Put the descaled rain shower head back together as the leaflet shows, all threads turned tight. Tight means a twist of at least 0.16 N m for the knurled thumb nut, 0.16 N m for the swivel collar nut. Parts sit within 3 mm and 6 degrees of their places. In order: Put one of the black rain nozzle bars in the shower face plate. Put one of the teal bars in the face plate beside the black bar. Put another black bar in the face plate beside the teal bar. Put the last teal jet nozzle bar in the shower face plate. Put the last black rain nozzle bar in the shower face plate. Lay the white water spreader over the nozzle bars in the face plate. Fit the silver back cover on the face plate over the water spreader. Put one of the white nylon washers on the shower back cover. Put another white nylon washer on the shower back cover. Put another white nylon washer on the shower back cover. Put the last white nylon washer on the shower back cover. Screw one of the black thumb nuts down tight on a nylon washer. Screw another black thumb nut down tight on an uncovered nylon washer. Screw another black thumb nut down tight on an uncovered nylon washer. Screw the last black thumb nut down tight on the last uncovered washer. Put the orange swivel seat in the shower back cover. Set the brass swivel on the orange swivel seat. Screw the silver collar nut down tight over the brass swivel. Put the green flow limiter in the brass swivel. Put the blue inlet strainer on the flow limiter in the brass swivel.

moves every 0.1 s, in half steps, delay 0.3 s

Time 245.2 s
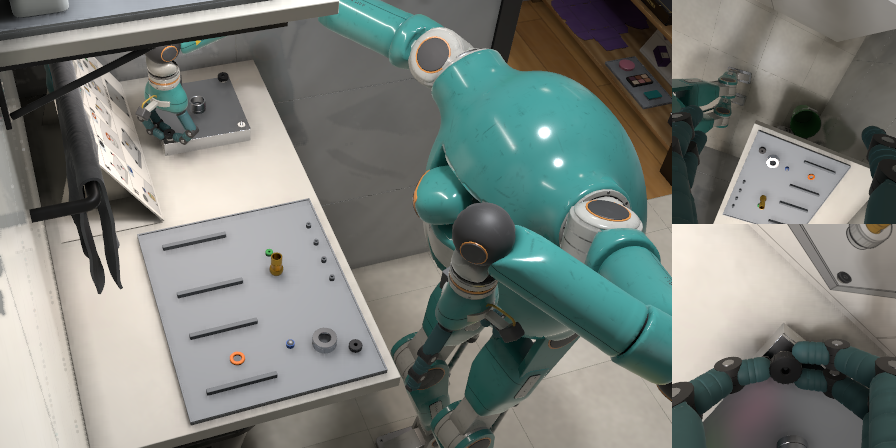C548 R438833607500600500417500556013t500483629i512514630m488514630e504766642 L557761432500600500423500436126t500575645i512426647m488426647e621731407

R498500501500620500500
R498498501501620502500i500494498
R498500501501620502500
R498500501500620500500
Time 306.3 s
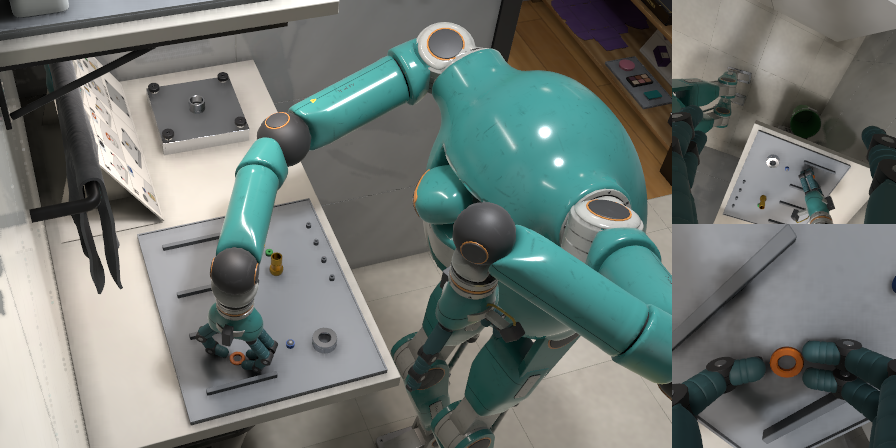C548 R481840479500600500596500473024t500479629i512520630m488520630e497780552 L557761432500600500423500436126t500575645i512426647m488426647e622731407

Rt500503500
Rt500499500i500500499m500500499
Rt500502499i500498499m500499499
Rm500498499
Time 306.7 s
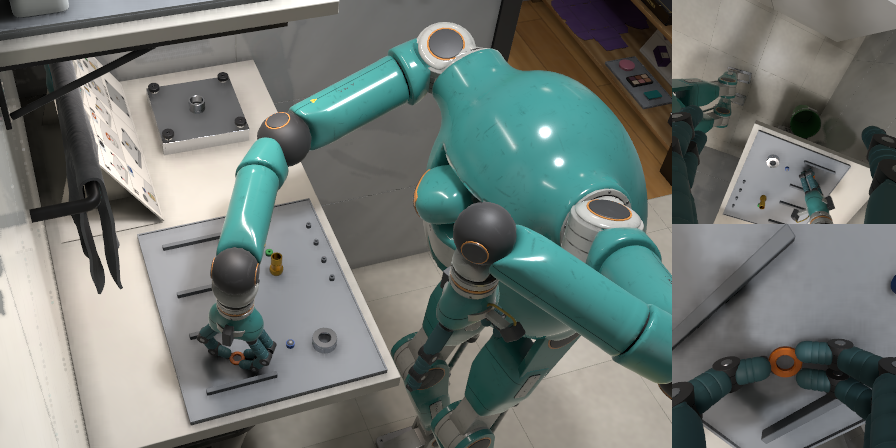C548 R481840478500600500596500473017t500482630i512516631m488516631e497780552 L557761432500600500423500436126t500575645i512426647m488426647e622731407

Rt500503499i500497499m500497499
R500498500
R500486500
R498472505
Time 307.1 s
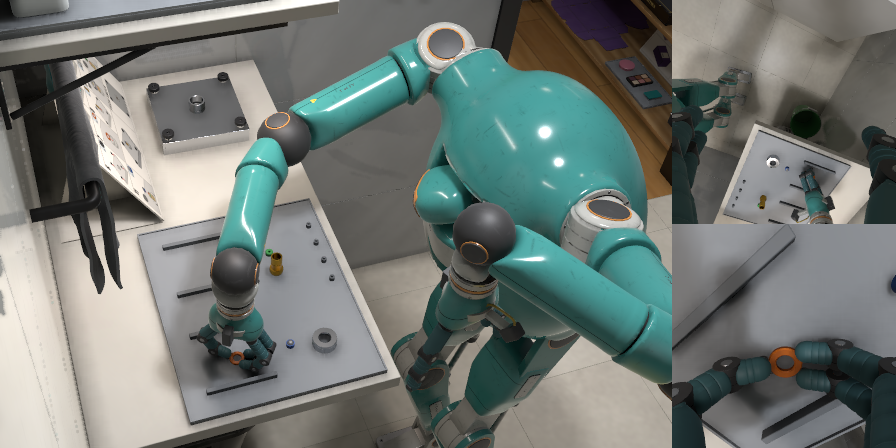C548 R481840479500600500596500473017t500482629i512516630m488516630e497780552 L557761432500600500423500436126t500575645i512426647m488426647e622731407

R493462533
R486462565
R482468593499500498500
R478472609
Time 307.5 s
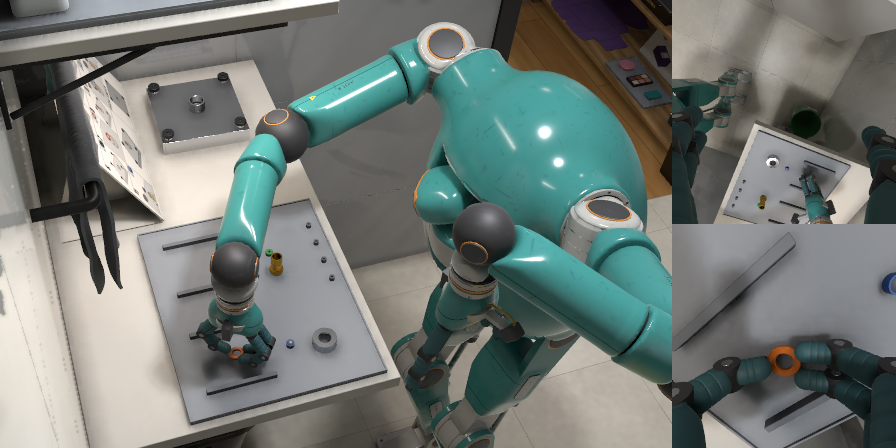C548 R480836480500600500596500473016t500482629i512516630m488515630e496779552 L557761432500600500423500436126t500575645i512426647m488426647e621731407

R475478614
R476480616
R478482616
R476484616
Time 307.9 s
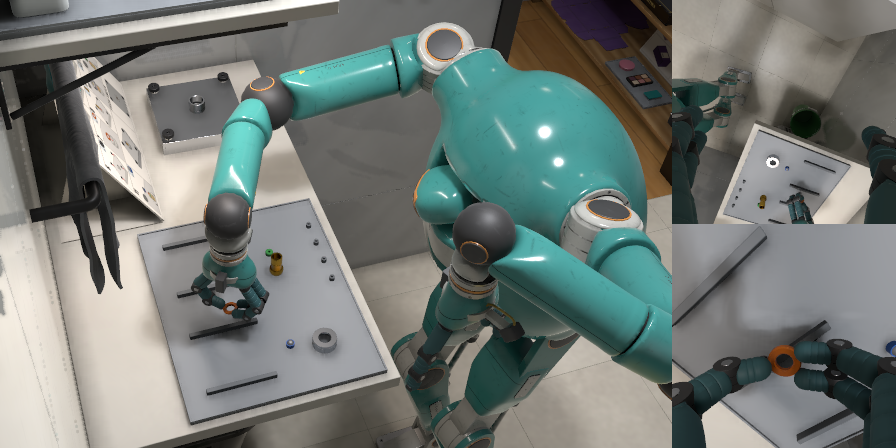C548 R476829500500600499596500473016t500482629i512516630m488515630e489777571 L557761432500600500423500436126t500575645i512426647m488426647e622731407

R476486616
R476486616
R476486616
R476488616
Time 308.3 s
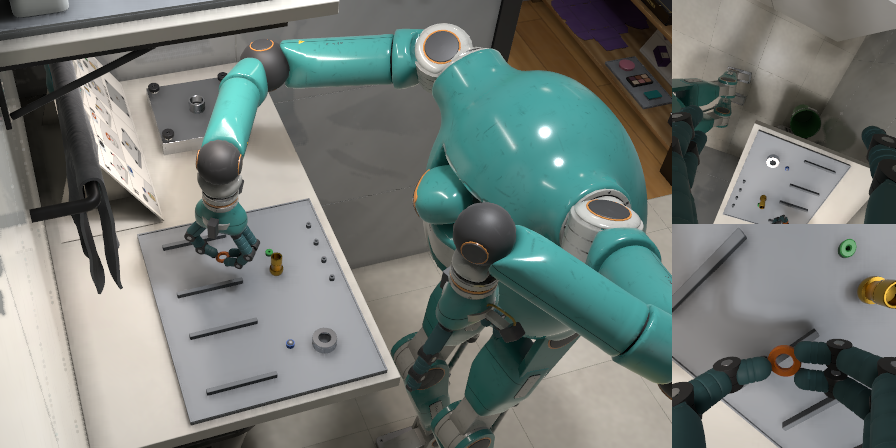C548 R471825525500600499596500473016t500482629i512516630m488515630e486775595 L557761432500600500423500436126t500575645i512426647m488426647e622731407

R475490614502500499500
R476490616
R476490616
R475492619
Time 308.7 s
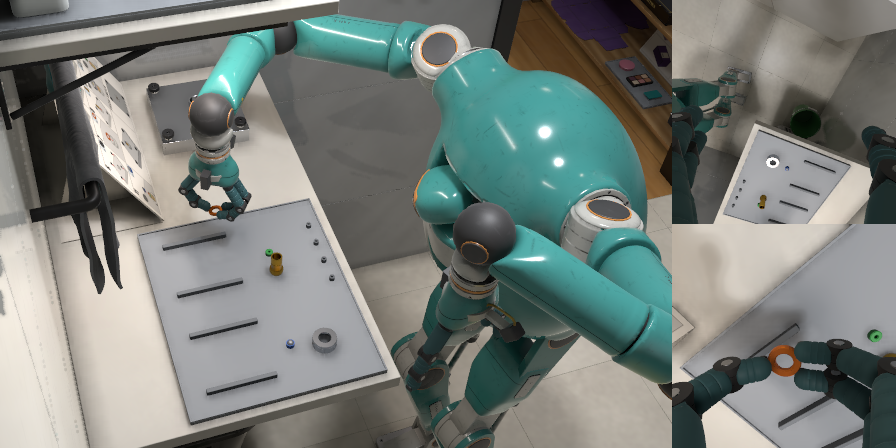C548 R465822554500600500596500473016t500482629i512516630m488515630e493770623 L557761432500600500423500436126t500575645i512426647m488426647e622731407

R477492618
R474494617
R475494619
R476496616
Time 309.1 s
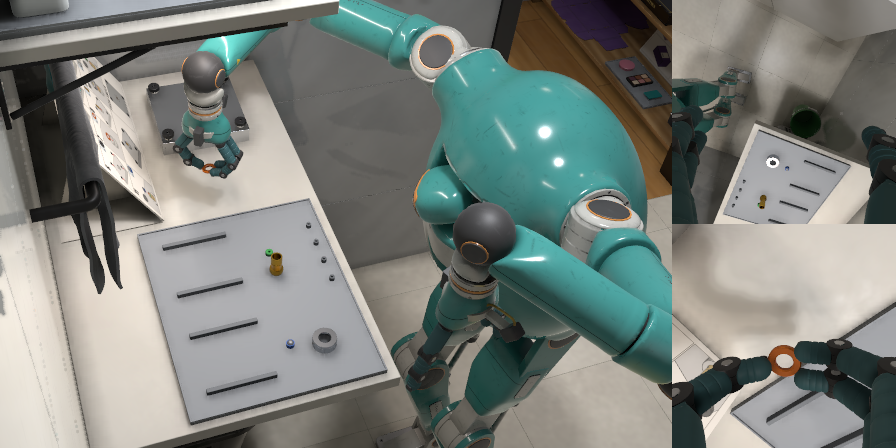C548 R460820576500600500596500473016t500482629i512516630m488515630e500764636 L557761432500600500423500436126t500575645i512426647m488426647e622731407

R477498618
R477502618
R474504617502500499500
R476510612
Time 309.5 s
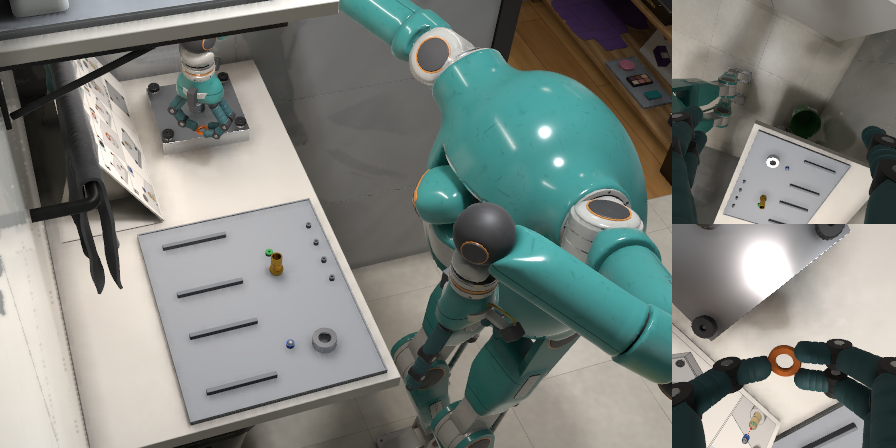C548 R455819601500600500596500473016t500482629i512516630m488515630e511756648 L557761432500600500423500436126t500575645i512426647m488426647e622731407

R482518588500500500500
R488520563
R492514531
hold
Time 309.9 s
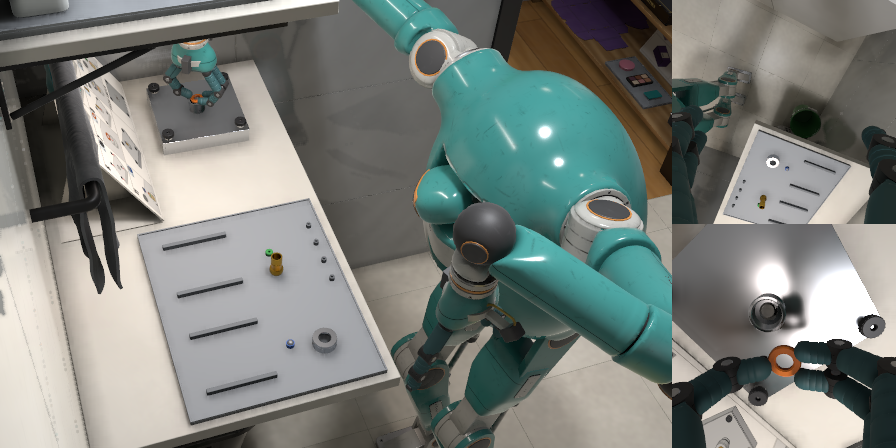C548 R450821625500600500596500473016t500482629i512516630m488515630e518751653 L557761432500600500423500436126t500575645i512426647m488426647e622731407

hold
hold
R500502500
R500506500t500504498i500497499m500499500
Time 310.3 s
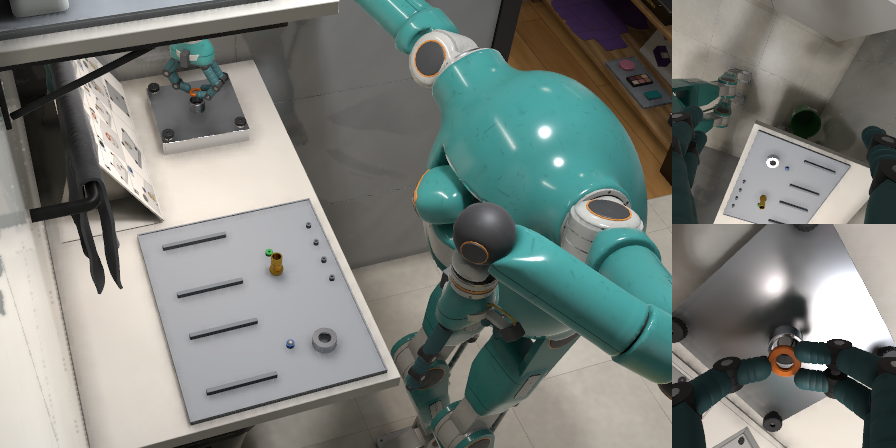C548 R449823631500600500596500473016t500482629i512516630m488515630e519751654 L557761432500600500423500436126t500575645i512426647m488426647e622731407

R502510499
R502510499
R502510499
R502512499
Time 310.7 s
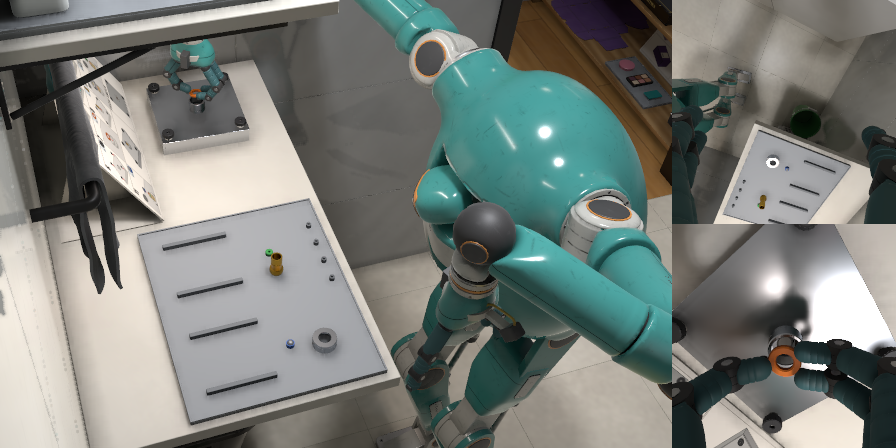C548 R449824631500600500596500473016t500482629i512516630m488515630e519752654 L557761432500600500423500436126t500575645i512426647m488426647e622731407

R500512500
R500510500
R500508500
hold
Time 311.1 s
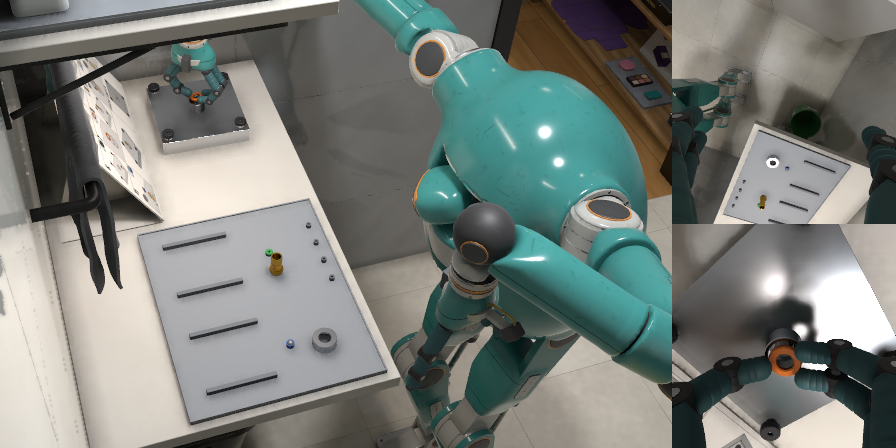C548 R449826631500600500596500473016t500482629i512516630m488515630e519752654 L557761432500600500423500436126t500575645i512426647m488426647e622731407

hold
hold
hold
R498500501
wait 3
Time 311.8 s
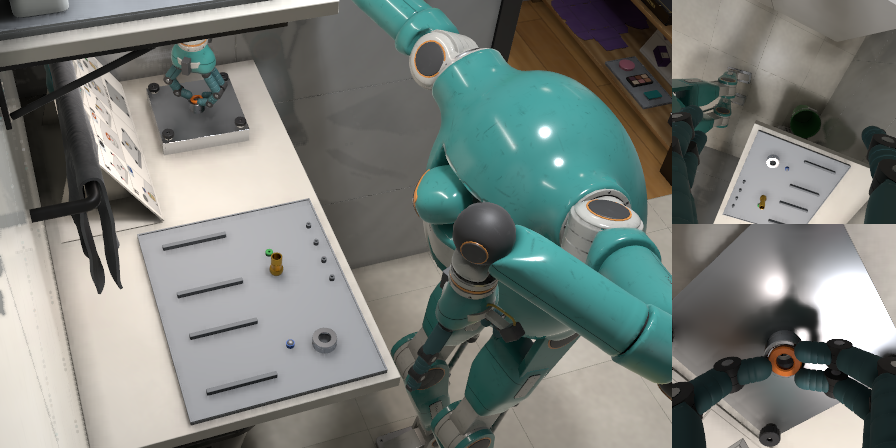C548 R449828631500600500596500473016t500482629i512516630m488515630e518753654 L557761432500600500423500436126t500575645i512426647m488426647e622731407

Rt500502499i500498499m500499500
Rt500500499i500499500m500499500
Rt500498500i500502500m500502500
R500498500t500497500i500503500m500503500
R500486500t500496500i500505500m500505500
R502474495
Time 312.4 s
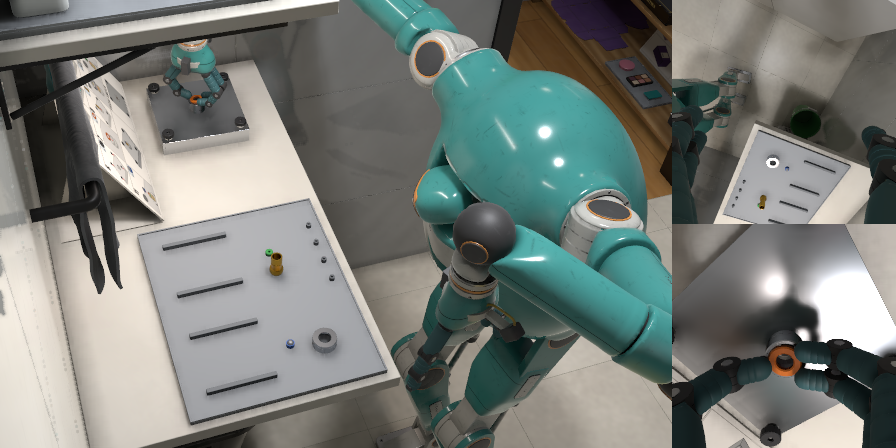C548 R449828631500600500596500473017t500482629i512516631m488515630e518753654 L557761432500600500423500436126t500575645i512426647m488426647e622731407

R513466472m500503500
R525466441
R536474415
R546486401
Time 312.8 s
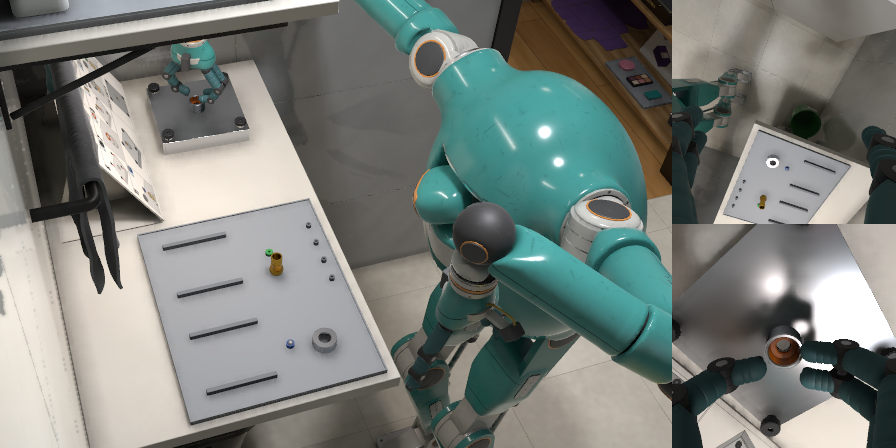C548 R450823628500600500596500473025t500478629i512521631m488520631e519751654 L557761432500600500423500436126t500575645i512426647m488426647e622731407

R547492394
R547496392
R547498392
R548498392
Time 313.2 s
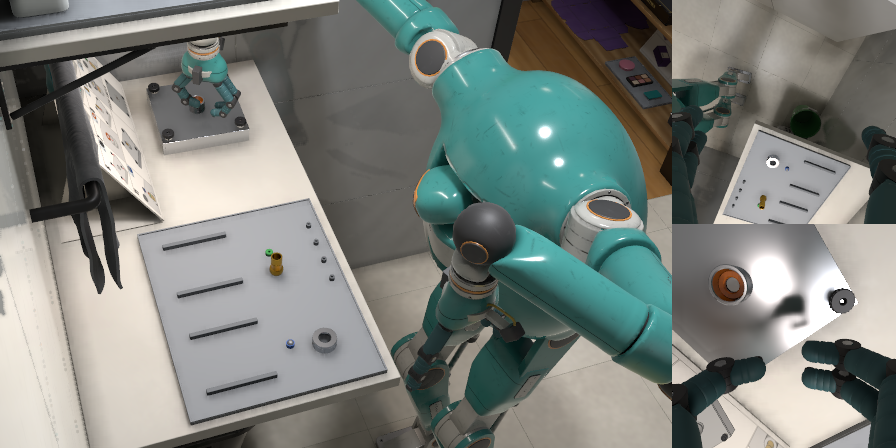C548 R458819611500600500596500473026t500478629i512521631m488521631e519750654 L557761432500600500423500436126t500575645i512426647m488426647e622731407

R547500392
R547502392e451536455
R545502395
R547502392
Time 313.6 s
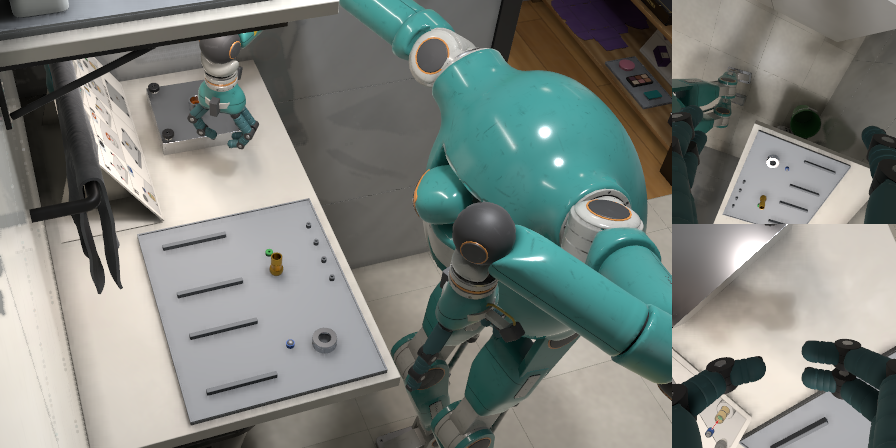C548 R468819588500600500596500473026t500478629i512521631m488521631e513755650 L557761432500600500423500436126t500575645i512426647m488426647e621731407

R547504394
R549506393
R548506392
R547508394
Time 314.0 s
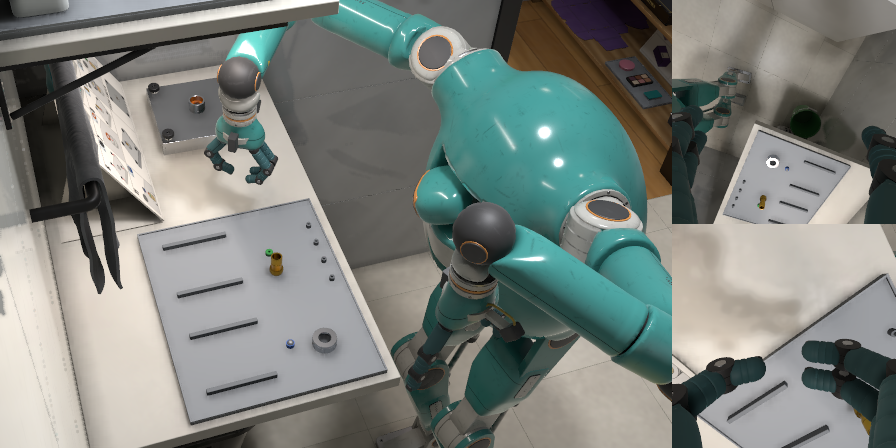C548 R478819565500600500596500473026t500478629i512521631m488521631e501764638 L557761432500600500423500436126t500575645i512426647m488426647e621731407

R545512395
R543516400
R535522423
R525526448
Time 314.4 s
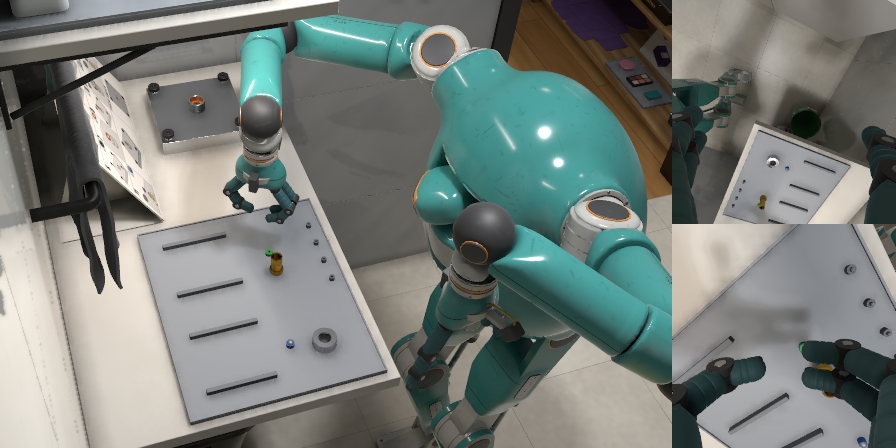C548 R490821539500600500596500473026t500478629i512521631m488521631e489774613 L557761432500600500423500436126t500575645i512426647m488426647e621731407

R512518474
hold
R500500500
hold
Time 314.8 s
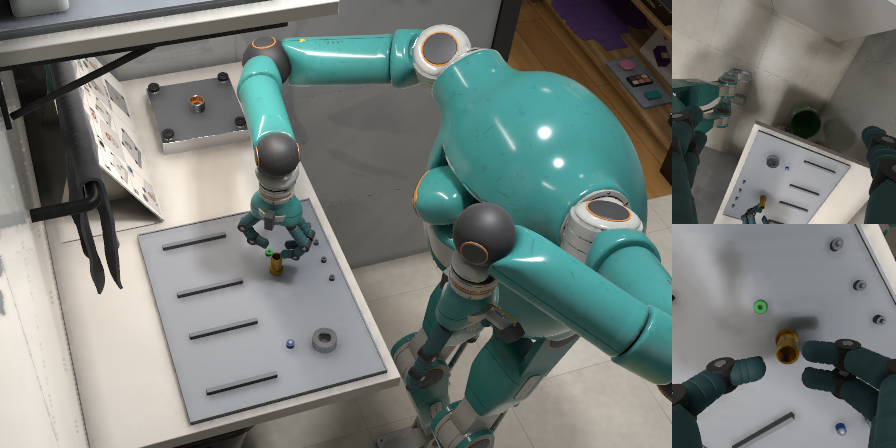C548 R495825527501600501596500473026t500478629i512521631m488521631e487778601 L557761432500600500423500436126t500575645i512426647m488426647e621731407

R500502500t500502500
R498514501t500504499i500498499m500498499
R496528501t500502500i500498500m500498500
R498534501t500502499i500498499m500498499
R500530500t500504499i500497499m500497499
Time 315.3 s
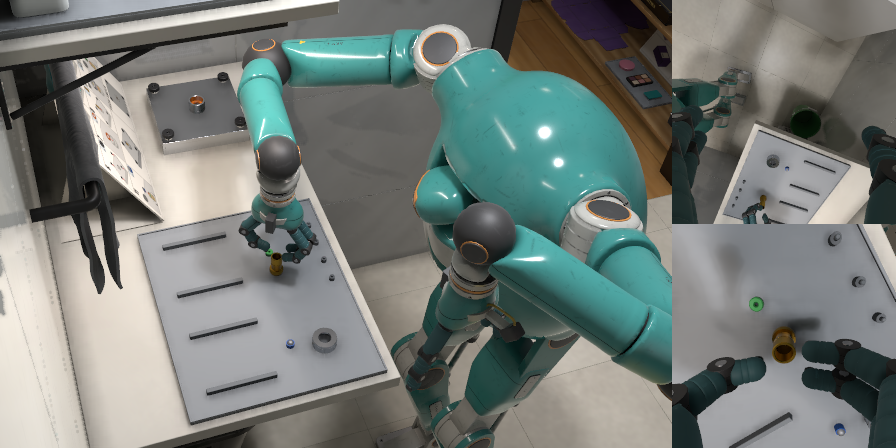C548 R495826527500600500596500473025t500479629i512521631m488521631e487779600 L557761432500600500423500436126t500575645i512426647m488426647e621731407

R500516500t500505498i500496498m500496498
R500504500t500498501i500500501m500500501
hold
hold
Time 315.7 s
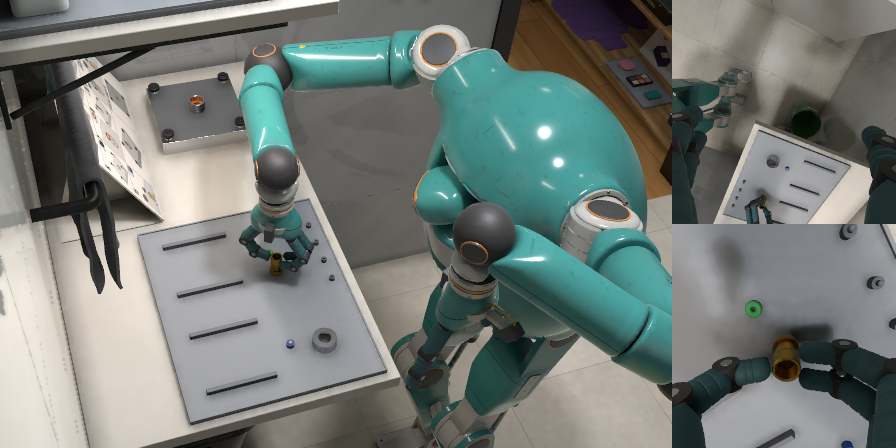C548 R495833527501600500596499473017t500484628i512517629m488517629e488782601 L557761432500600500423500436126t500575645i512426647m488426647e621731407

hold
Rt500505500i500495500m500495500
hold
Ri500495500m500495500
Rt500498500i500499500m500498500
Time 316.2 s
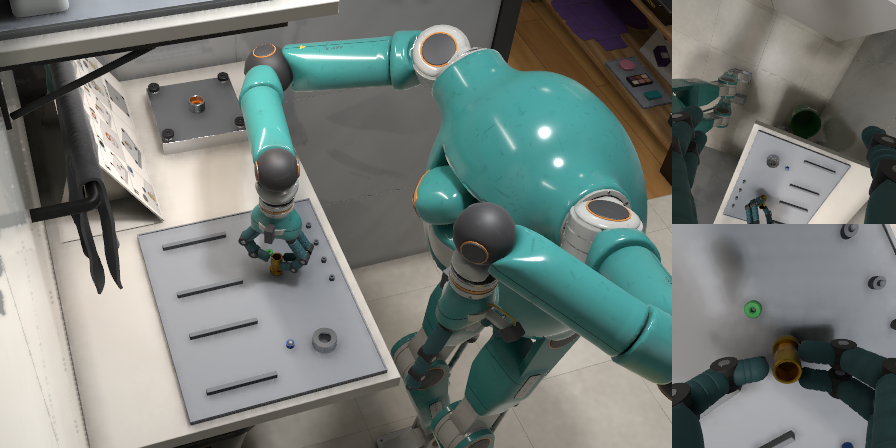C548 R495833527501600500596499473021t500480629i512518631m488518631e488782601 L557761432500600500423500436126t500575645i512426647m488426647e621731407

Rt500501499i500499499m500499499
Rt500504498i500497498m500497498
Rt500506497i500496498m500496498
Ri500496498m500496498
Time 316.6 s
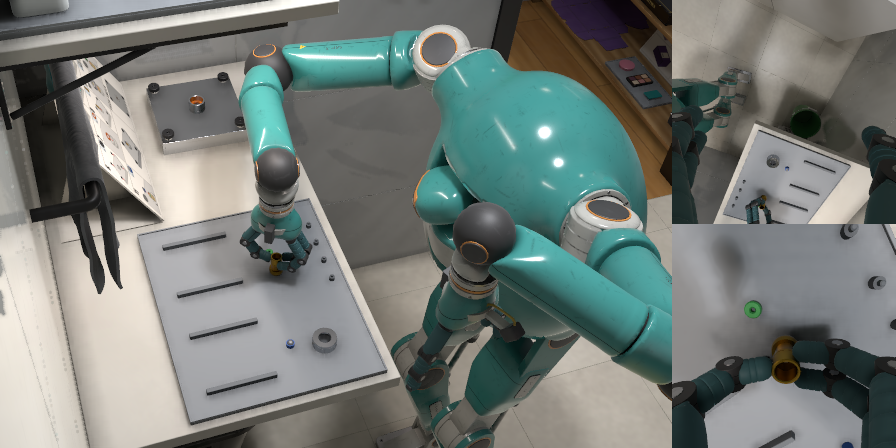C548 R495832527501600500596499473014t500483629i512514631m488514631e488782601 L557761432500600500423500436126t500575645i512426647m488426647e621731407

R500494500t500506498i500495498m500494498
R500480500t500505498m500494497
R492466514
R483458539
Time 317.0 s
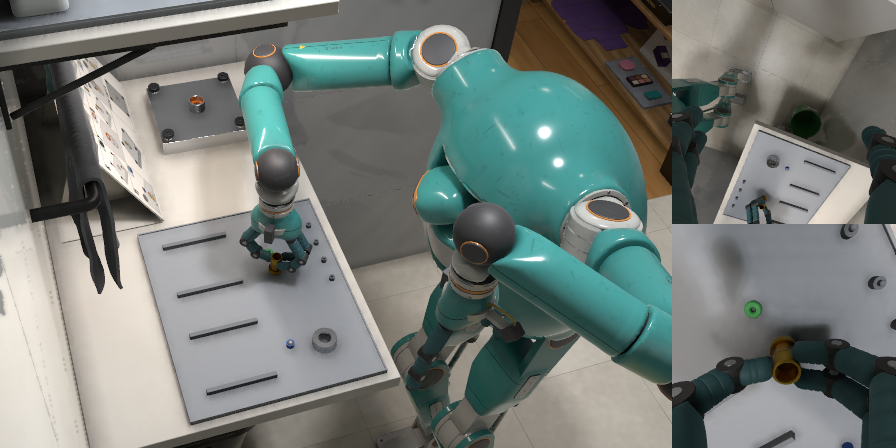C548 R495832527501600500596499473012t500485628i512514630m488514631e488782601 L557761432500600500423500436126t500575645i512426647m488426647e621731407

R471460569
R460466590
R453470601
R454476603
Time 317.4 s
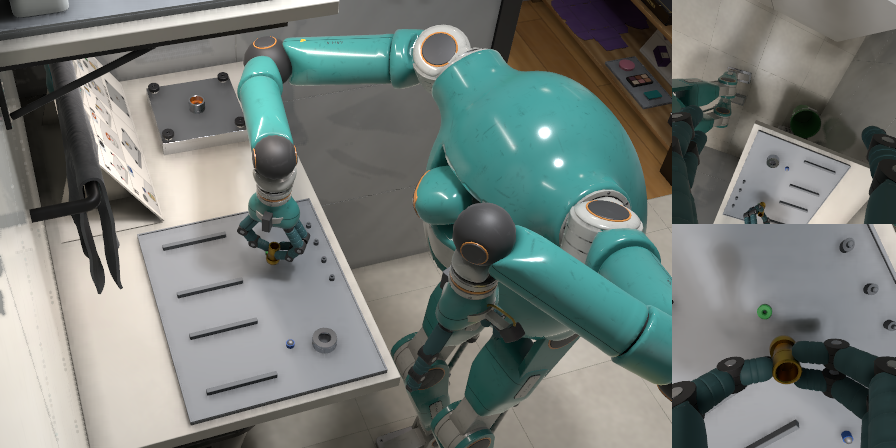C548 R493826531500600500596500473012t500485629i512514631m488514631e488778605 L557761432500600500423500436126t500575645i512426647m488426647e621731407

R454478603e543452595
R454482603
R451482607
R451486607
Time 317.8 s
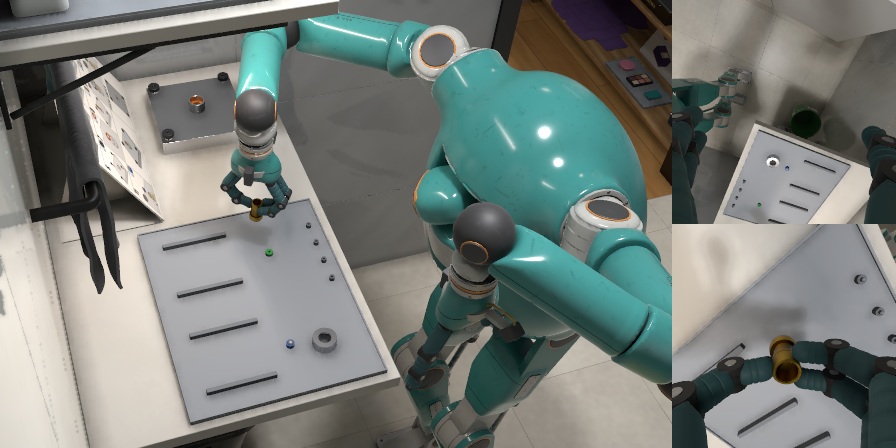C548 R484820551500600500596500473012t500485629i512514631m488514631e494771625 L557761432500600500423500436126t500575645i512426647m488426647e621731407

R453486606
R452488604
R451490607
R453490606
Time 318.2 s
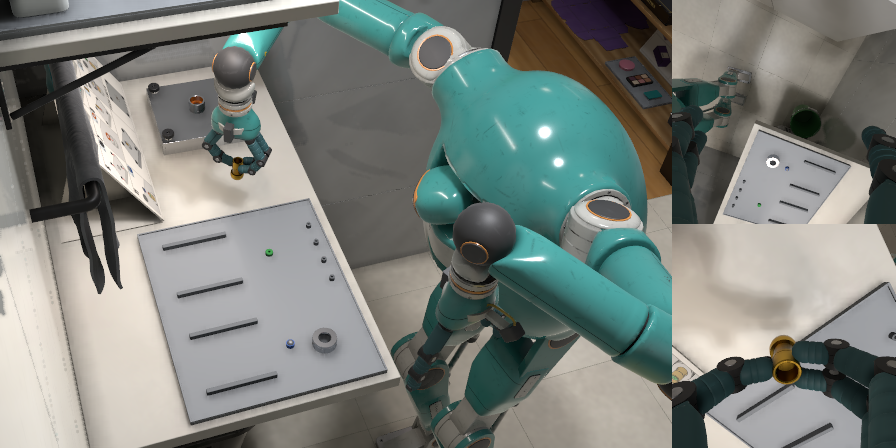C548 R473816574500600500596500473012t500485629i512514631m488514631e505761642 L557761432500600500423500436126t500575645i512426647m488426647e622731407

R453492606
R453496606
R453502606
R452506604
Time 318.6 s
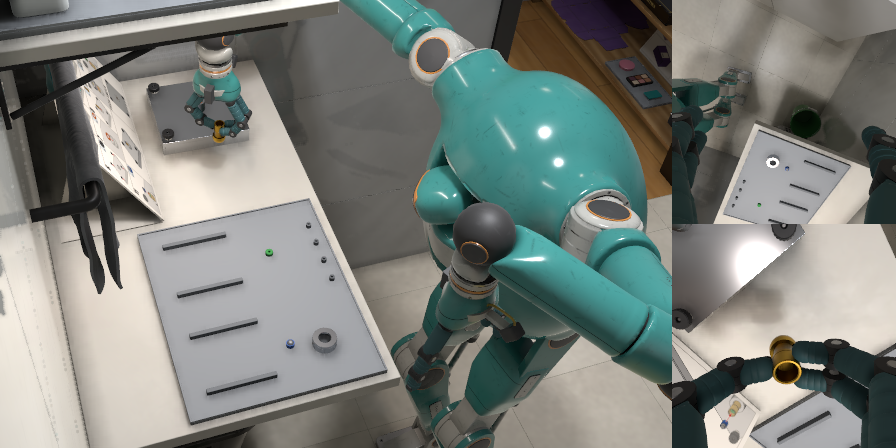C548 R463814597500600500596499473012t500485629i512514631m488514631e515752651 L557761432500600500423500436126t500575645i512426647m488426647e622731407

R460512590
R470520567
R483520539
hold
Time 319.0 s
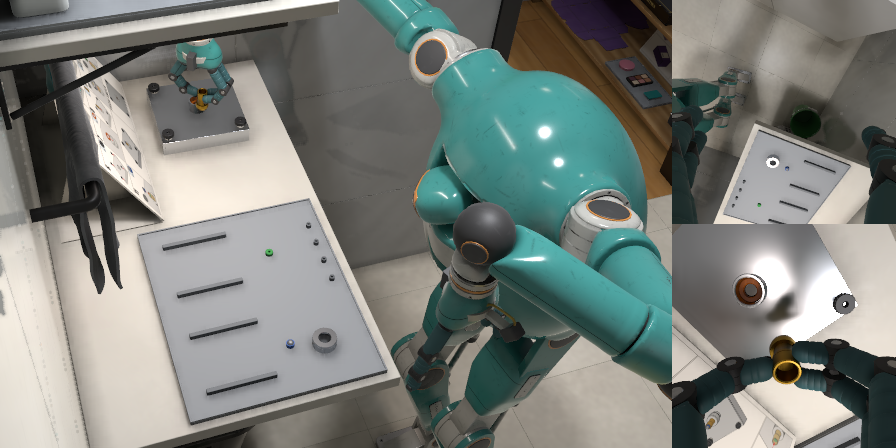C548 R453814620500600499596499473012t500485629i512514631m488514631e519749654 L557761432500600500423500436126t500575645i512426647m488426647e622731407

R499502503
hold
hold
R500502500
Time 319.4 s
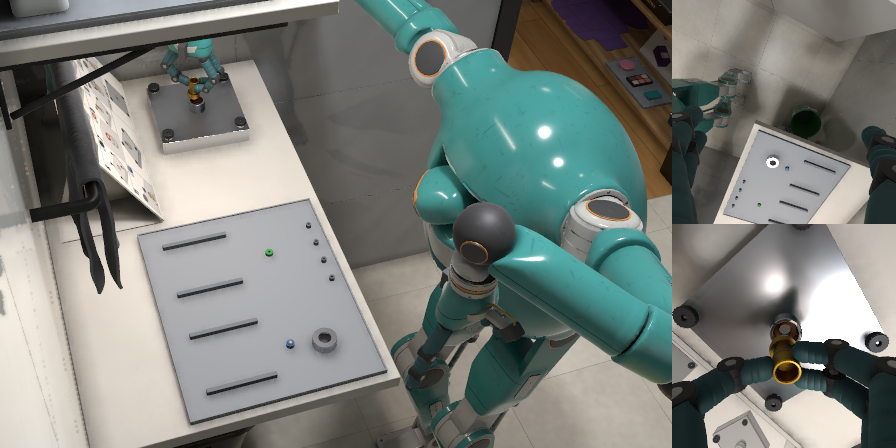C548 R448817630500600500596500473012t500485629i512514631m488514631e518751654 L557761432500600500423500436126t500575645i512426647m488426647e622731407

R503504501
R503506503
R504508505
R503508503
R503508503
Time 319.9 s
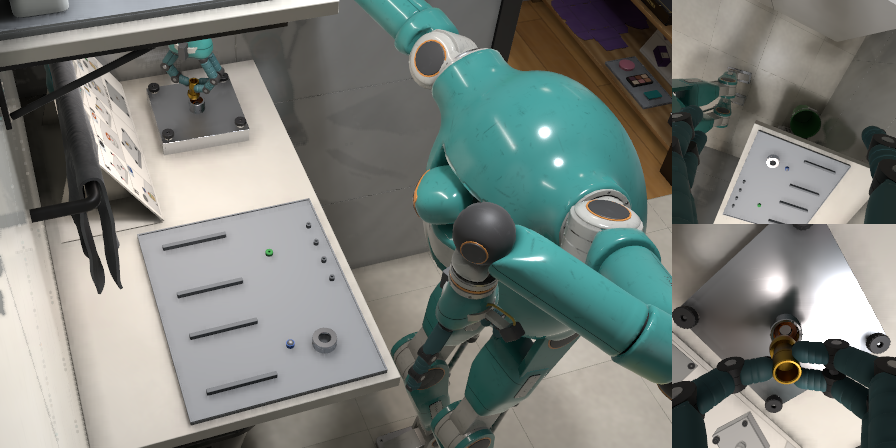C548 R448818630500600500596500473012t500485629i512514631m488514631e519751654 L557761432500600500423500436126t500575645i512426647m488426647e621731407

R503508503
R503510501
R500510500
R500510500t500504498i500494497m500493495
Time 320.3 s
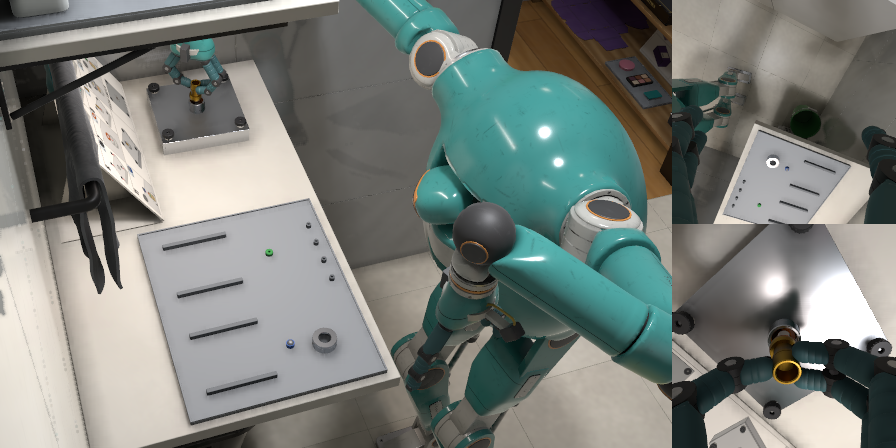C548 R449820631500600500596500473012t500485629i512514631m488514631e519750654 L557761432500600500423500436126t500575645i512426647m488426647e621731407

R500510500
R500510500
R500508500
hold
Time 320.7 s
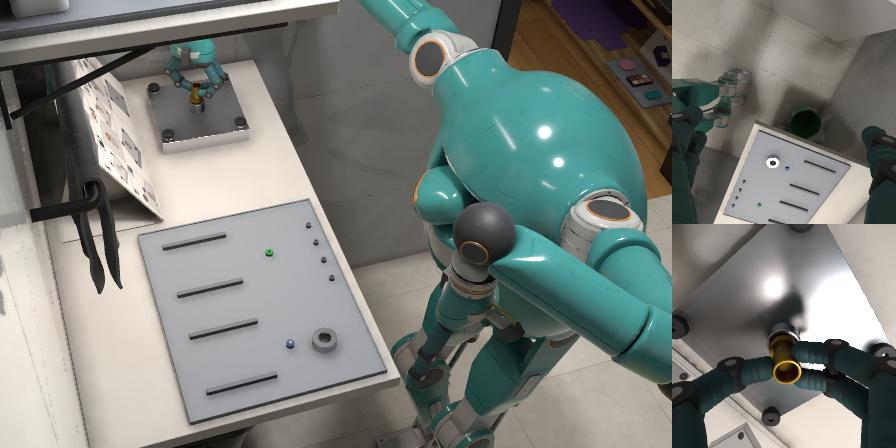C548 R449822631500600500596500473012t500485629i512514631m488514631e519751654 L557761432500600500423500436126t500575645i512426647m488426647e621731407

hold
Rt500504499i500496499m500495498
Rt500501499i500499499m500498499
Rt500499500i500501500m500501500
R500498500t500498500i500502500m500502500
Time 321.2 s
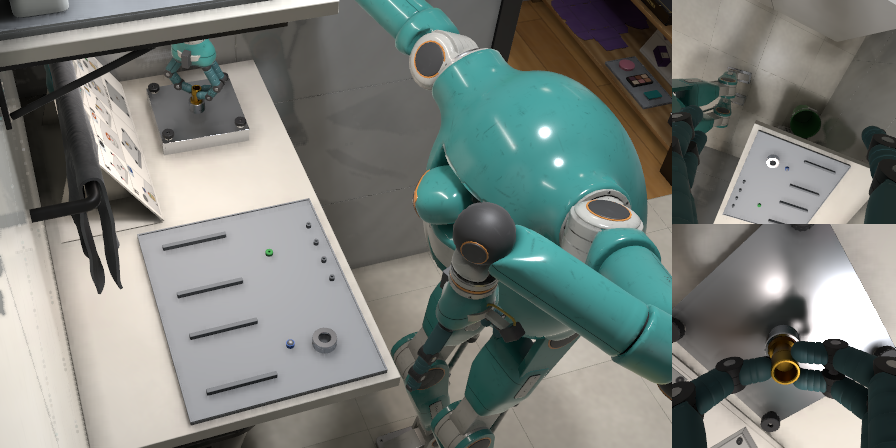C548 R449823631500600500596500473012t500484629i512513630m488513630e519751654 L557761432500600500423500436126t500575645i512426647m488426647e621731407

R500486500t500497500i500504500m500504500
R502472495500498500500t500496500i500505500m500505500
R513458472500486500500t500489500i500513500m500512500
R524450446500474500500t500488501i500513500m500513500
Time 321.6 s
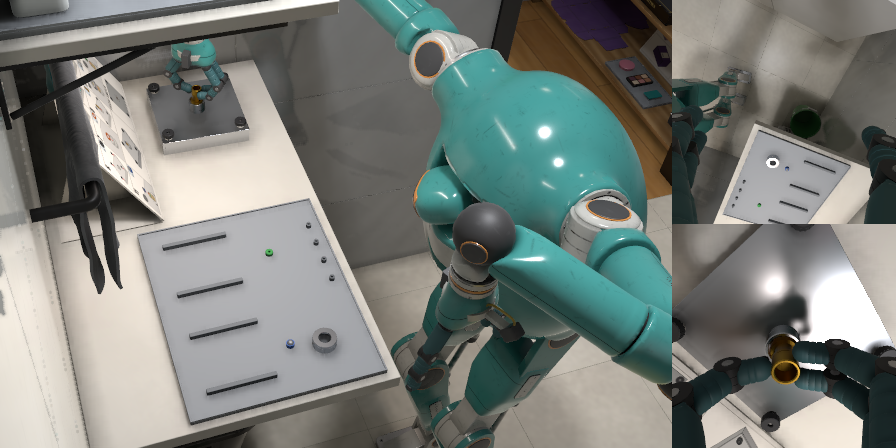C548 R449822631500600500596500473017t500482629i512515631m488515630e519751654 L557761432500600500423500436126t500575645i512426647m488426647e621731407

R538458419500462500500i500510500
R549474398500452500500
R554488389499448498500t500498501
R553494388499448498500t500499500
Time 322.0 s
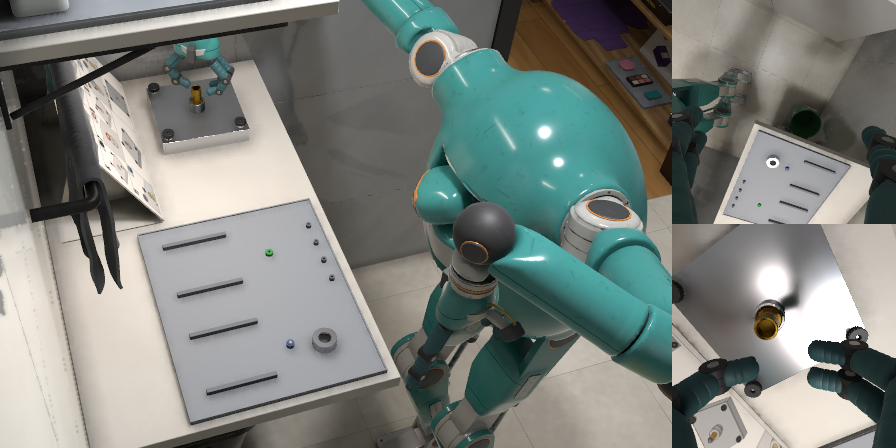C548 R453814623500600500599500486039t500471629i512527631m488527631e520748655 L557761432500600500423500436126t500575645i512426647m488426647e621731407

R551500388499450498500e469522480
R551502388497450499500e460532473
R551504388497450499500t500501500e452542463
R553510388499448498500
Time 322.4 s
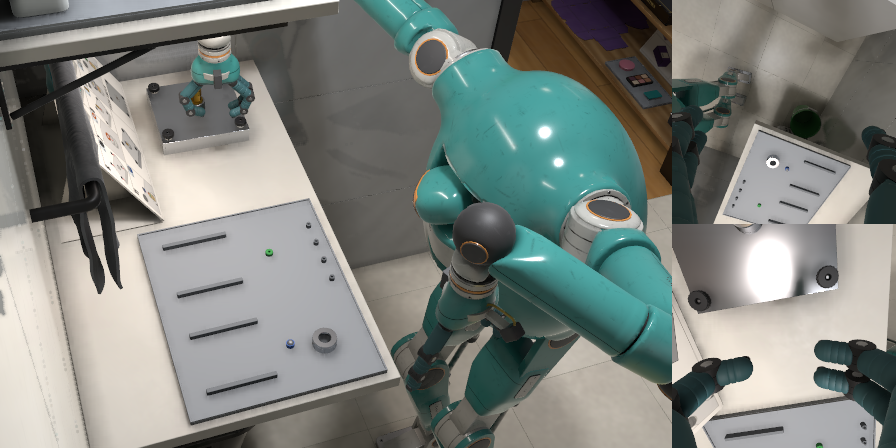C548 R464811599500600501597500524045t500468630i512530631m488530630e518749653 L557761432500600500423500436126t500575645i512426647m488426647e621731407

R553508388500448500500
R553512388500450500500
R553514388500448500500
R551514388499448498500
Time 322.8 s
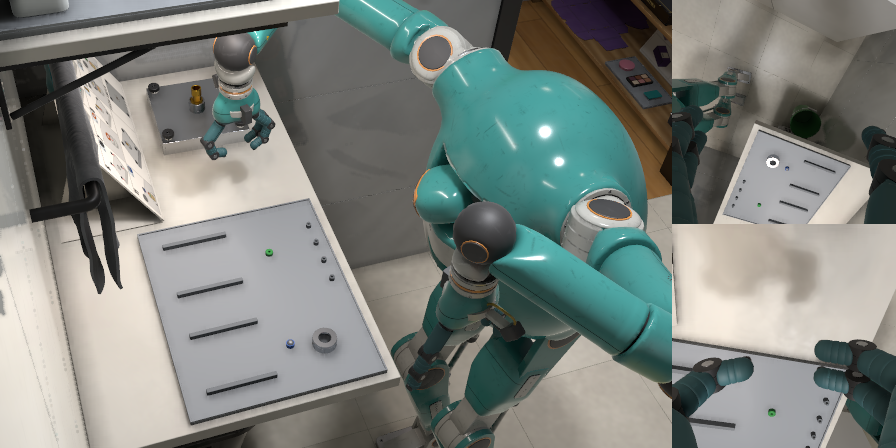C548 R477813572500600500578500562044t500469630i512530631m488530630e504761642 L557761432500600500423500436126t500575645i512426647m488426647e622731407

R553516388499448498500
R551516388498450501500
R552518390498450501500e465508391
R552518390499450498500e472496389
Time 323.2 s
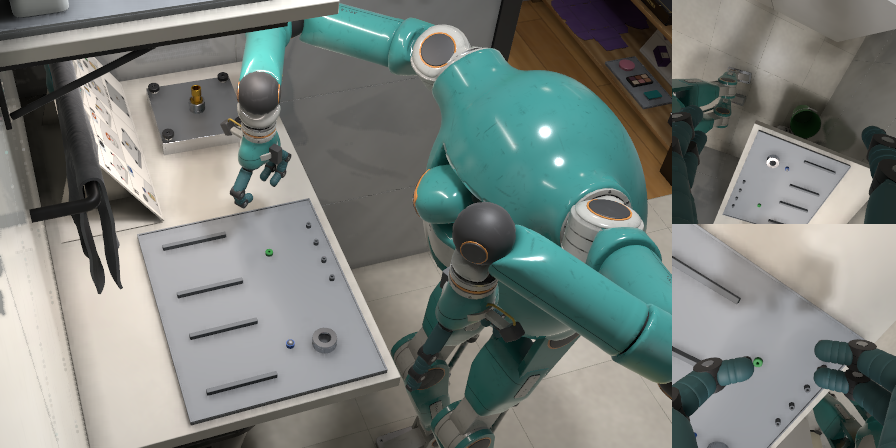C548 R487815551500600500553500585044t500469630i512530631m488530630e495768627 L557761432500600500423500436126t500575645i512426647m488426647e622731407

R552520390499450498500e481506383
R551522388498448501500
R552526390498448501500
R552524390498450501500
